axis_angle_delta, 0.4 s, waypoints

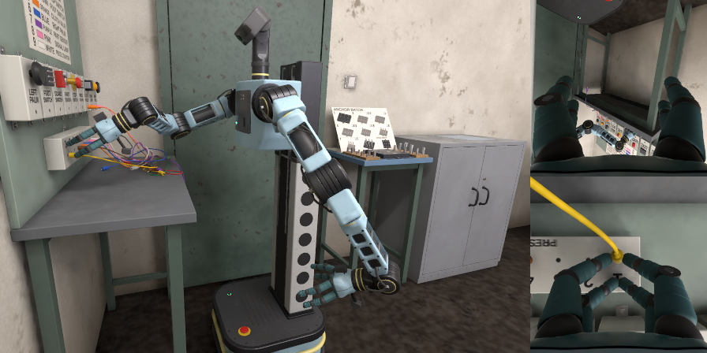R 636 52 959, 87 1 -49, -1 100 0, 11, tips 19 -15 129, 19 12 129, -19 6 128, -19 -7 128. L 2 365 575, 64 -67 -39, 68 72 -12, 112, tips 19 66 131, 19 -66 131, -19 -66 131, -19 66 131. Base. Camera 420 1070 1101, -34 -91 -24, -94 34 2

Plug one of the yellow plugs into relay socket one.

right position: -0.2 -0.1 -0.5; rotation: 0.07 -0.97 -0.22 5.5; gripper: 1.2; thumb: 0.0 -0.1 0.0; index: 0.0 0.1 0.0; middle: 0.0 0.0 -0.1; ring: 0.0 0.0 -0.1
left position: 0.0 0.0 0.0; thumb: 0.0 0.0 0.0; ring: 0.0 0.0 0.0
base: 0.0 0.0 0.0
